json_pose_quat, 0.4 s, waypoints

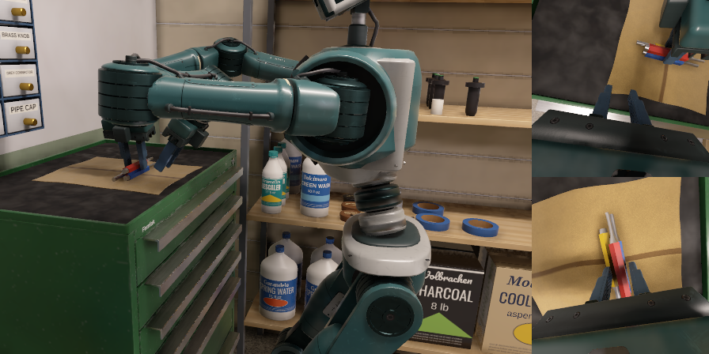R 539 -53 994, -1 -26 -96, -100 1 1, 30. L 421 45 1025, 55 -1 -84, -2 -100 0, 30. Base. Camera 25 948 1265, 18 -95 -26, -98 -19 3
{"right": {"position": [0.539, -0.053, 0.994], "rotation": [0.097, 0.698, -0.703, 0.092], "gripper": 0.030}, "left": {"position": [0.421, 0.045, 1.025], "rotation": [0.002, 0.958, -0.011, 0.286], "gripper": 0.030}, "base": [0.000, 0.000, 0.000]}

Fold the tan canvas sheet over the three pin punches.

{"right": {"position": [0.537, -0.064, 1.028], "rotation": [0.088, 0.752, -0.645, 0.107]}}
